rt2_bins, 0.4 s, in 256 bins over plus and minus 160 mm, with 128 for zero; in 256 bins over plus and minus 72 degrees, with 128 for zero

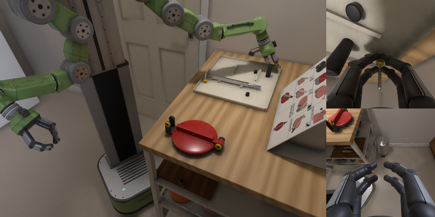R 303 -319 111, 56 43 -71, 56 -83 -6, 13, tips 18 -15 147, 18 15 147, -18 15 146, -18 -15 146. L 318 838 35, 29 38 -88, -80 60 0, 0, tips 19 5 147, 18 -8 146, -18 -11 147, -18 9 147. Base. Camera 968 -202 671, -68 35 -64, 51 86 -7

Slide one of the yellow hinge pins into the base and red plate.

0 128 128 128 128 128 128 227 128 128 128 128 128 128 128 128 128 128 128 128 130 130 160 128 128 128 255 128 128 128 128 128 128 128 128 128 128 128 128 128 128 128
